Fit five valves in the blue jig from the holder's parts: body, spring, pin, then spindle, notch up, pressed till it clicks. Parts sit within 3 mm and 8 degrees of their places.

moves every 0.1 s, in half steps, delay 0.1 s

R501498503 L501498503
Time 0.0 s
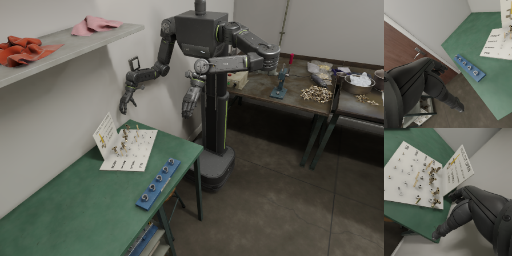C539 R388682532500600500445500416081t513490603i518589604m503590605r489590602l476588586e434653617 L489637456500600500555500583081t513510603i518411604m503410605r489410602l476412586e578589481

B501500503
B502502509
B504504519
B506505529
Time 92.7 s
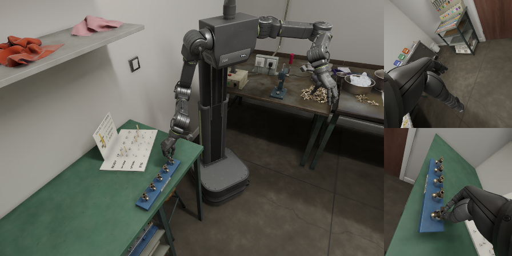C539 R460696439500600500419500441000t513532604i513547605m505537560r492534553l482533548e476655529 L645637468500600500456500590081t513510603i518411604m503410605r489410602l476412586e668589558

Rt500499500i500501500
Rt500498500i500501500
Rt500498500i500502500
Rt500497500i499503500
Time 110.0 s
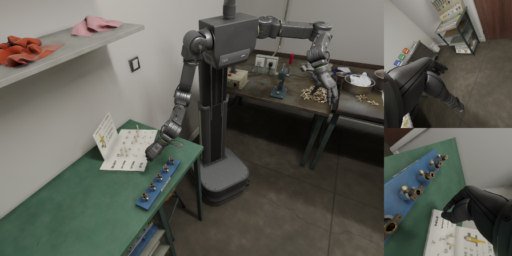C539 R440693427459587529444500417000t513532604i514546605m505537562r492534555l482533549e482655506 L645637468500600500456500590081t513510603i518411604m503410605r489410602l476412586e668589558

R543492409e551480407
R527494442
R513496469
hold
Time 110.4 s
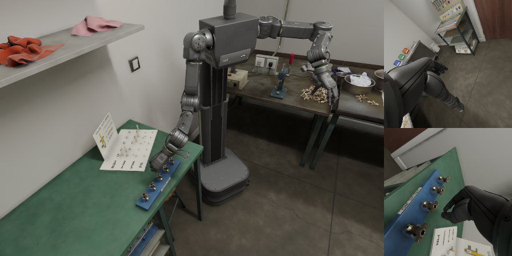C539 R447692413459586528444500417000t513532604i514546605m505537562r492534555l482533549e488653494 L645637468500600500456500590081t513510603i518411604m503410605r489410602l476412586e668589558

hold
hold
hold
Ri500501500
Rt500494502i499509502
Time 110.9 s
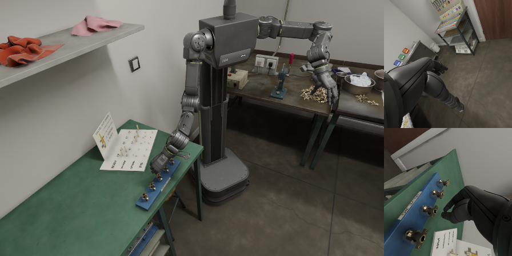C539 R447692412459587528444500417000t513532604i514547605m505537562r492534555l482533549e489652494 L645637468500600500456500590081t513510603i518411604m503410605r489410602l476412586e668589558

Rt500483503i499521503
Rt500470502i498534500
Rt500467498
Rt501480498i500517497
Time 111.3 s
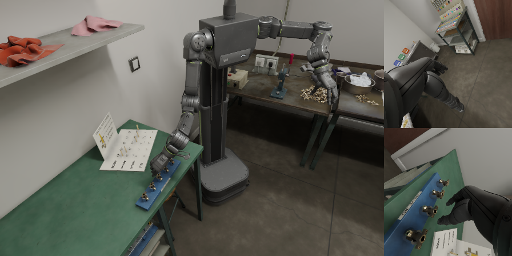C539 R447692412459587528444500417045t513501606i512580606m505537562r492534555l482533549e489652494 L645637468500600500456500590081t513510603i518411604m503410605r489410602l476412586e668589558

Rt501488498i501512497
Rt500492498
Ri501505499
Rt499495499
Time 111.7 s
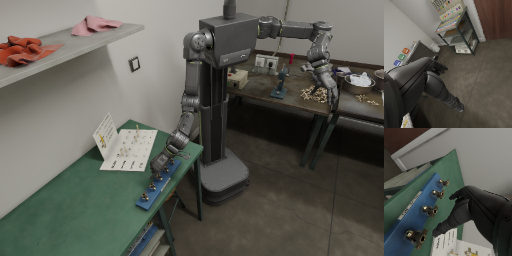C539 R447692412459587528444500417058t513492604i513589604m505537562r492534555l482533549e489652494 L645637468500600500456500590081t513510603i518411604m503410605r489410602l476412586e668589558

R496500511498496499500t500506500i500496501
R488502532498490496500t500510497i500491499
R477504560496480491500t500512494i500489496
R463506592494468487500i500488489
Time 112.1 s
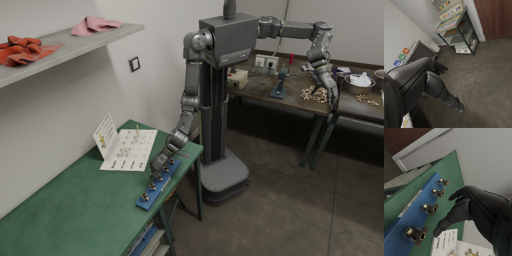C539 R445693417460588524449500414040t514505603i513577602m505537562r492534555l482533549e487654499 L645637468500600500456500590081t513510603i518411604m503410605r489410602l476412586e668589558

R450506615491460483500i500489488e420512652
R444506629490454481500i500490491e400494671
R443506636491452479500i501490496e393472674
R443506636494450478500t498495490i501491499
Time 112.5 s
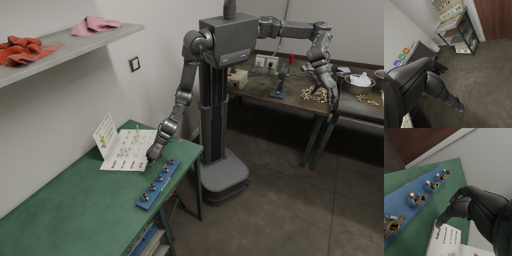C539 R437694436464593510472500404031t514506602i513564591m505537562r492534555l482533549e474655524 L645637469500600500456500590081t513510603i518411604m503410605r489410602l476412586e668589558

R443506636495450476500t499500488i501488500
R443506636498450476500t500508491i501495500
R442506637498450476500t501511494i501495500e402394631
R440506636500450477500t501510497i500497500e404378611
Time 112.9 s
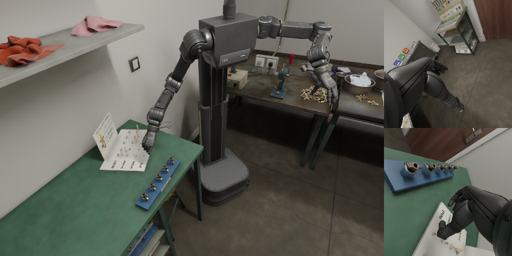C539 R430696454473596502496501400021t513512591i515556592m505537562r492534555l482533549e458642548 L645637468500600500456500590081t513510603i518411604m503410605r489410602l476412586e668589558

R437508637502452476500t501510499e423386590
R436508636504454477500t501509500e455416566
R435512633504454477500t500501500i500498499e491460543
R436514632504452477500t499497499m500500499r500500499e509490524
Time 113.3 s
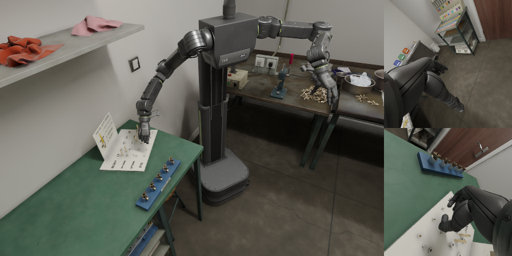C539 R421698476485599499522502403010t514522591i515553592m505536562r492534555l482533549e450628561 L645637469500600500456500590081t513510603i518411604m503410605r489410602l476412586e668589558

R443522627504452477500t500501500i500501500m500500501r500500501
R448534618503454479500i500501500m500500501
R458546601504460481500r500500501
R471552571504472489500t501503500
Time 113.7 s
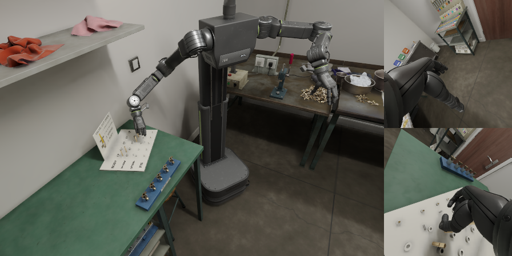C539 R413702494497600499546500411009t514523591i515553591m505536563r492534556l482533549e450628560 L645637469500600500456500590081t513510603i518411604m503410605r489410602l476412586e668589558

R483546541504484493500t500500499i500498500m500500499r500500499
R494530519t500501500i500500501m499500500r500499500
Rt500501500i500499500m500500499r500500499
Rm500500499r500500499
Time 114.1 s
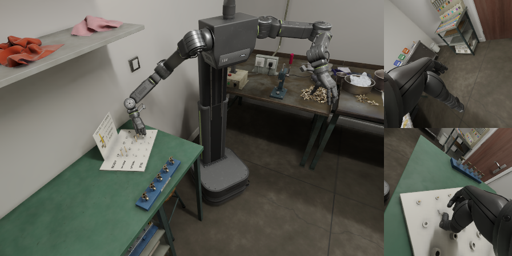C539 R411708499500600500552500414008t515524591i515553592m505536562r492534555l482533549e448630556 L645637468500600500456500590081t513510603i518411604m503410605r489410602l476412586e668589558

R501502503t500501500i500501500m500500501r499500500
Ri500501500m500500501r500500501
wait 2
R499510502500498500500
R499520502500496500500
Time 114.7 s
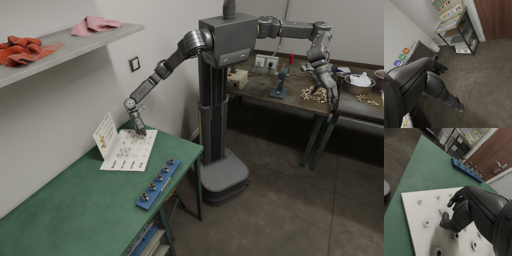C539 R411708500500600500552500414007t515525591i515554592m505536563r492534556l482533549e448630556 L645637469500600500456500590081t513510603i518411604m503410605r489410602l476412586e668589558

R499526502
R499526502500496500500
R497524501
R499520502
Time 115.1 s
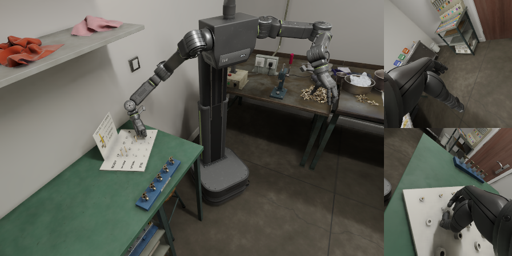C539 R411713500500600500554500416007t515525591i515554592m505536563r492534556l482533549e448632553 L645637468500600500456500590081t513510603i518411604m503410605r489410602l476412586e668589558

R500514500
hold
hold
hold
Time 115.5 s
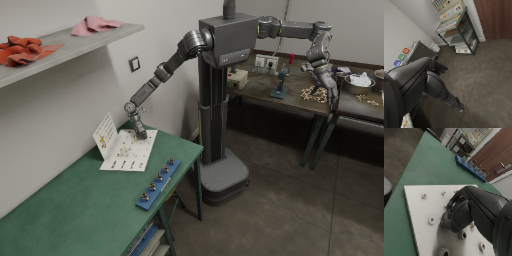C539 R411715500500600500554500416007t515525591i515554592m505536563r492534556l482533549e448633552 L645637468500600500456500590081t513510603i518411604m503410605r489410602l476412586e668589558

hold
R499500502
hold
R499502502
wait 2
R501502503
Rt500504500i500496501
hold
Rt500504500i500495500
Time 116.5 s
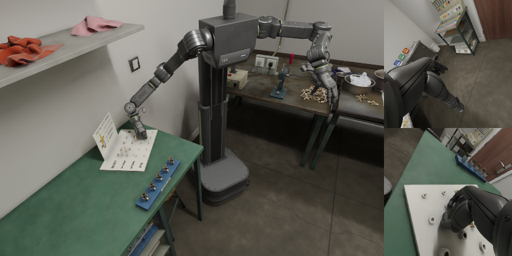C539 R411715500500600500554500416005t515527591i515553592m505536563r492534556l482533549e448633551 L645637468500600500456500590081t513510603i518411604m503410605r489410602l476412586e668589558

Rt500503500i501495500
Ri501495500
R499502502t500502500i501495500
Rt500503500i500495500
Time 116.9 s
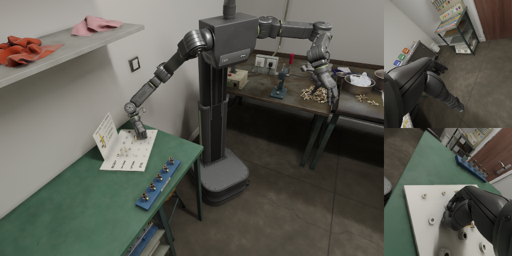C539 R411715500500600500554500416000t515530591i516548592m505536563r492534556l482533549e448633551 L645637468500600500456500590081t513510603i518411604m503410605r489410602l476412586e668589558

R499500502t500503500i500495500
Rt500501500i499500500
Rt500501499i500498499m500500499r500500499
Rt501502498i501497498m500500497r500500497l501500498
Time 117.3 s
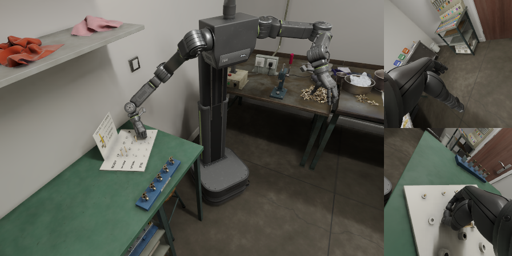C539 R411715500500600500554500416000t514532591i516546592m505536562r492534556l482533549e448633551 L645637469500600500456500590081t513510603i518411604m503410605r489410602l476412586e668589558

R499502502t501503498i501496498
Rm500500497
Rt500503499m500500497r500500498l500500498
Rr500500498
Rm500500498r500500498
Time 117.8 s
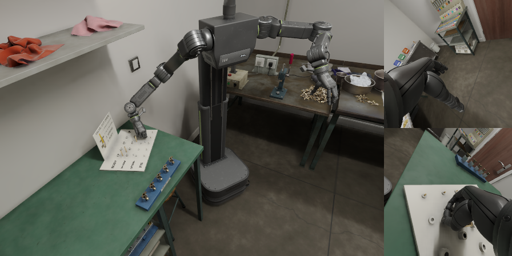C539 R411715500500600500554500416000t515532590i516545591m505536557r492534552l482533546e448633551 L645637468500600500456500590081t513510603i518411604m503410605r489410602l476412586e668589558

hold
Rm500501498r500501499l500501499
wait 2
R499496502
R499490502499500502500
R499484502
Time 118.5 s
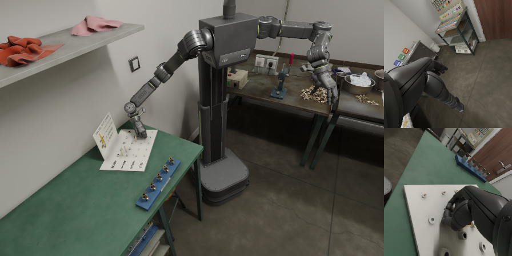C539 R411714500500600500554500416000t515532590i516545592m505537555r492534550l482534545e448633552 L645637468500600500456500590081t513510603i518411604m503410605r489410602l476412586e668589558

R501480503
R501478503
R502476501
R500482500
